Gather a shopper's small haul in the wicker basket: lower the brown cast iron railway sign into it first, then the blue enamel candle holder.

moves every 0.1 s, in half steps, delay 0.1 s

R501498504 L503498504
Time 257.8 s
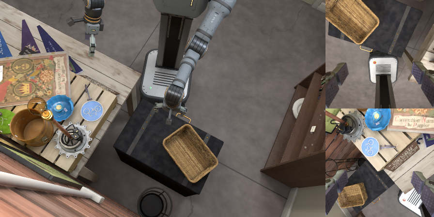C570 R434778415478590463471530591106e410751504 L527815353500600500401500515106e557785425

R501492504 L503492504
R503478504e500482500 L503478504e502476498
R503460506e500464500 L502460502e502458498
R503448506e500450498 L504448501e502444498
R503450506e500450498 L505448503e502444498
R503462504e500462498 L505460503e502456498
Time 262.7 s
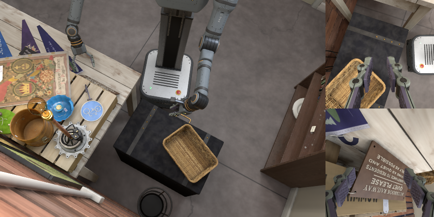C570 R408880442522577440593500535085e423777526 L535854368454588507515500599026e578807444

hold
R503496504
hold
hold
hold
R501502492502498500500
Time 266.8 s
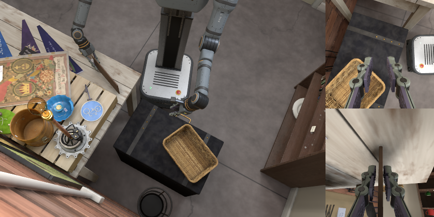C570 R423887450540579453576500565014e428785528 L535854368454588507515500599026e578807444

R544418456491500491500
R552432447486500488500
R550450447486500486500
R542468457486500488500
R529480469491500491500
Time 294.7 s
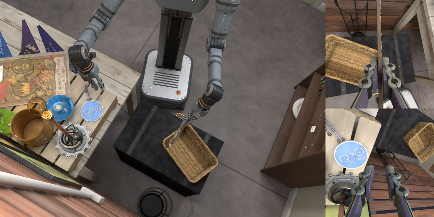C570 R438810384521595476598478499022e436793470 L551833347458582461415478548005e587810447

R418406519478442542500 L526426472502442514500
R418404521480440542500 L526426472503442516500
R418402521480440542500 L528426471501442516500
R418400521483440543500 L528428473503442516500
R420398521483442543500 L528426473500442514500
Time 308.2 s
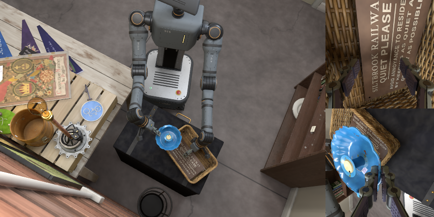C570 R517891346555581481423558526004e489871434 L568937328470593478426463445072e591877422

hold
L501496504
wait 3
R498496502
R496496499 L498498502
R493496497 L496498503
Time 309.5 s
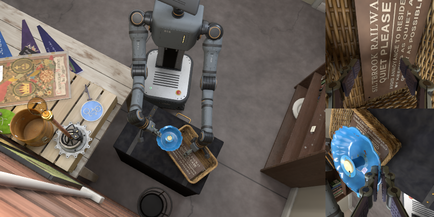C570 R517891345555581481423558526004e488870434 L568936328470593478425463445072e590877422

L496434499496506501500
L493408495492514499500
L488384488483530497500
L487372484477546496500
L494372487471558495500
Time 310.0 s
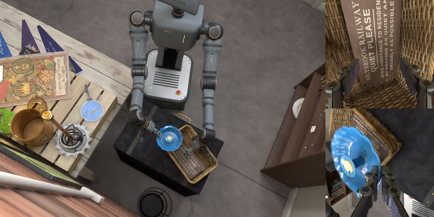C570 R517891345555581482423558526004e488870434 L566917326468591475418460460072e591876421

L503374491467564495500
L512382502467566495500
L516386512467568495500
L511398520466568493500
L500408526466568493500
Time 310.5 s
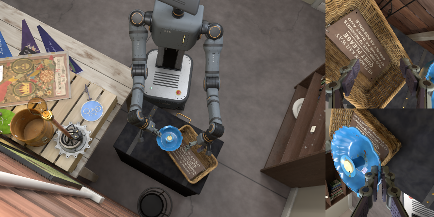C570 R517891345555581482423558526004e488870434 L568893326458586471409460513072e596872419

L483420531466568493500
L467432534466568493500
L452444538465568494500
L440454544466568493500
L429464548466568491500
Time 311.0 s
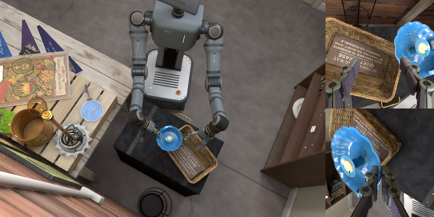C570 R517891345555581482423558526004e488870434 L562879333448581473427475564072e596873419

L425470549466568491500
L420482545466568491500
L419494539468564493500
L419518527475550494500
L425542512483532497500
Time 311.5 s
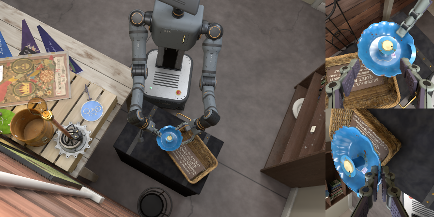C570 R517891345555581482423558526004e488870434 L545876341442579480465498594072e587875421

L437554500492516499500
L450552494
L465542494
L475532494500500500460
L486518498500500500460
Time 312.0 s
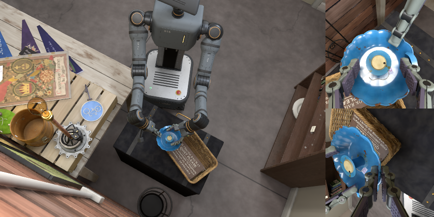C570 R517891345555581482423558526004e488870434 L534887340441579482472501596072e580877423

L494506501500500500460
L498500502500498500460
L500498502500498500460
L499498504500500500460
L498498502500500500490
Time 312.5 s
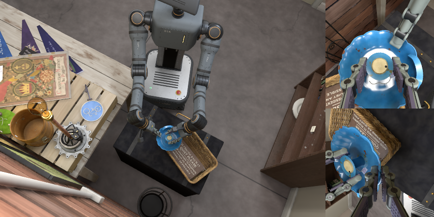C570 R516891345555581482423558526004e488870434 L534888340441579482471501596043e580877423

L499498504500500500490
L499498504500500500490
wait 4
R502496502498502500514
hold
hold
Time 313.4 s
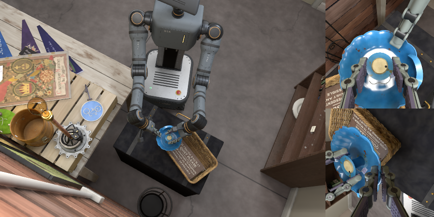C570 R516891346555581481423558526005e488870434 L534888340441579481472501596043e580878423

hold
hold
hold
R497494505
R491484506
R477470510
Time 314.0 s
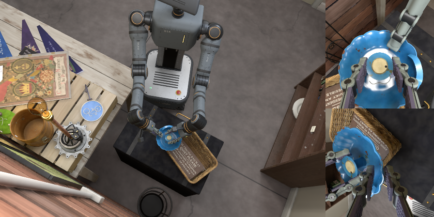C570 R517891345555581481423558526020e488870434 L533888340441579482472501596043e579878424

R464452514
R451446520 L508496499
R441450524 L521498493500498500500
R443460521 L538498486500490500500
R454472518 L553500477500478500500
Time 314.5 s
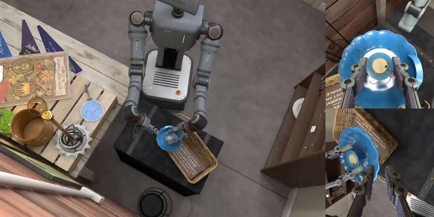C570 R507882349555581480423558526020e482870433 L535888339441579481471501596043e581877423

R472482513 L556502473498466500500
L552504473498458502500
L543502477498454502500
L537502478500452502500
L533502478500452500500
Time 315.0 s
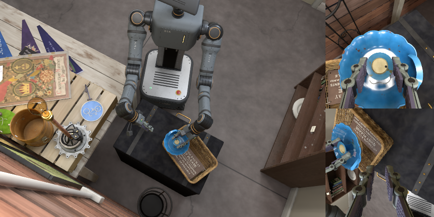C570 R503879350555581481423558526020e479870434 L546889333447578466447501585043e586881425

L533504478500452500500
L533502478498452500500
L535502478498452500500
L533504480498452500500
L533504480500452500500
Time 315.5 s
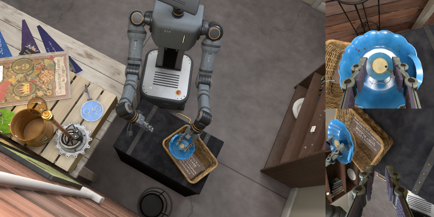C570 R503879350555581481423558526020e480869434 L553890328463578450420501560043e585885428

L531504481498452502500
L532504483498452502500
L532506483498452500500
L532506485498452500500
L532508485498452500500
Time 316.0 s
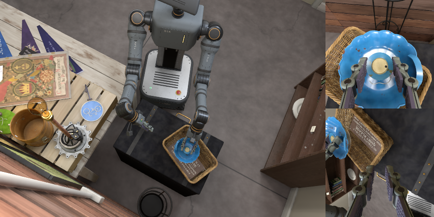C570 R503879350555581481423558526020e480869433 L560892324482577439404500529043e581886430

L532510487498452500500
L532510487498452500500
L530510487498452500500
L529516489500452500500
L527526492500454500500
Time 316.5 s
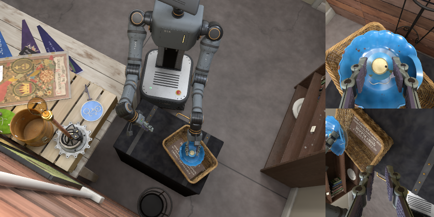C570 R503879350555581481423558526020e480869434 L567895320504577436400500493043e577884430

L522534496498462500500
L514536500498474500500
L508530501
hold
hold
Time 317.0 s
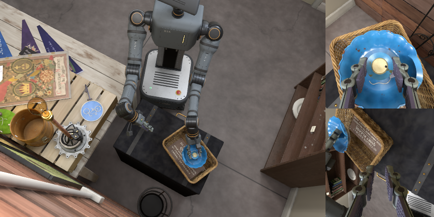C570 R503879350555581481423558526020e480870434 L571902319518576438404499471043e575884430

hold
hold
L496510501
L494526499
L492552499
L494574501
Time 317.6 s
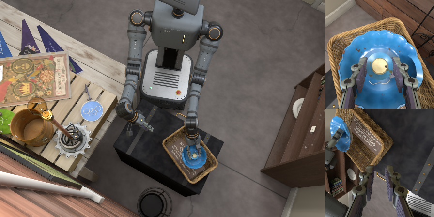C570 R503879350555581481423558526020e480869434 L570906318518577438404500471043e575885431

L496590501
L498594502
L500588502
L501576504
L500556502
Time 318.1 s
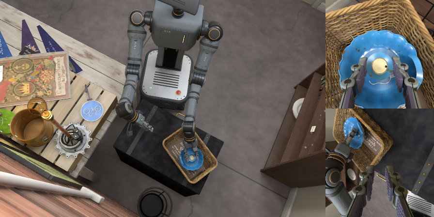C570 R503879350555581481423558526020e480869434 L569925318518577438404500471043e576888433

L501540504
L501526504
L501524504
R500500500 L501526504
hold
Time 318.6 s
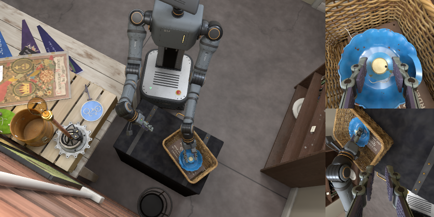C570 R502879351555581481423559526020e480869434 L569930318519575437404500472043e576887433

hold
hold
L502502500500500500500
hold
hold
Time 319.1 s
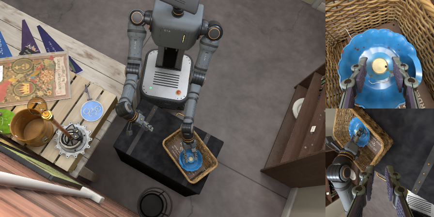C570 R502879350555581481423558526020e479869433 L569930318519575436404500472043e576888434

hold
hold
L502502502
L500498502
hold
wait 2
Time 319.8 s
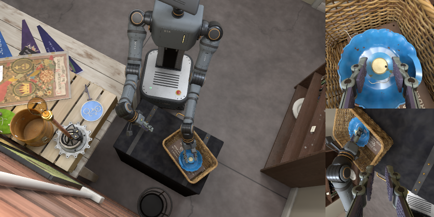C570 R502879350555581481423558526020e479869433 L569930317519575436404500472043e576888434

L500498502500500500521
hold
hold
hold
hold
hold
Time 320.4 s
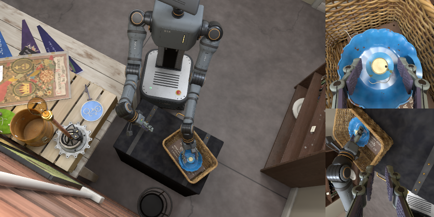C570 R502879350555581481423558526020e479869433 L569930317519575437404500472064e576888434

L501496504
L501494508504498501500
L502480510
L502446510
L501410506
L501382504
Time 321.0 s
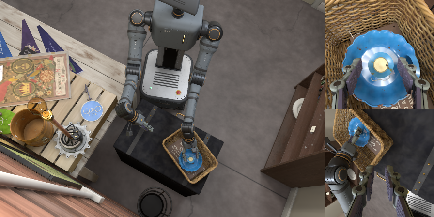C570 R502879350555581481423558526020e479869433 L569923319519576438404500471064e576888434

L500372500
L500376500
L500392498
L500416500
L502444500
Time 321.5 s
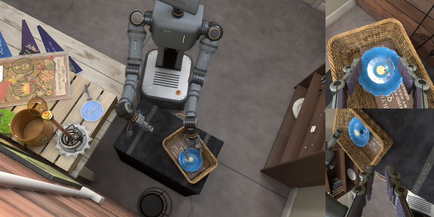C570 R502879350555581481423558526020e479869433 L569900318519576438404500471064e574883429

L502470502
hold
hold
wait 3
L500498500
hold
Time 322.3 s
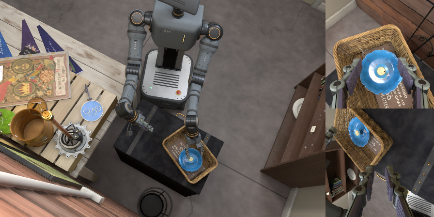C570 R502879350555581481423558526020e479869433 L570896318519576438404500471064e574882428

hold
hold
hold
hold
hold
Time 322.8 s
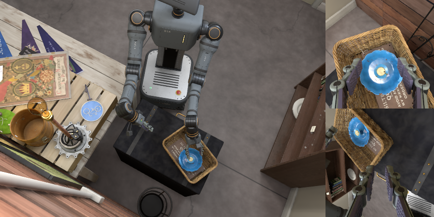C570 R502879350555581481423558526020e479869433 L570896318519576438404500471064e574882428

hold
hold
hold
hold
hold
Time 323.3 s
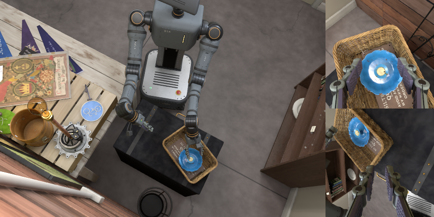C570 R502879350555581481423558526020e479869433 L570896318519576438404500471064e574882428

done
